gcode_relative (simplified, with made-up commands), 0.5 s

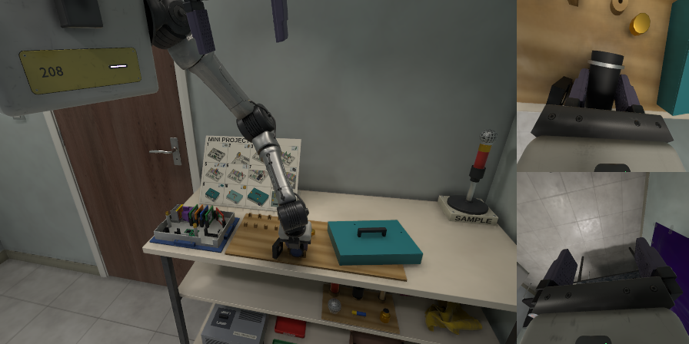R 437 51 651, 5 14 -99, 91 40 11, 94. L 336 396 45, -13 44 -89, 92 38 6, 43. Base. Camera 702 -264 640, -56 72 -41, 80 60 -4

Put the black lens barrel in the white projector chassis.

T2 G91 G1 X-6.1 Y-3.4 Z42.7 A0.0 B0.0 C0.0 S35.0
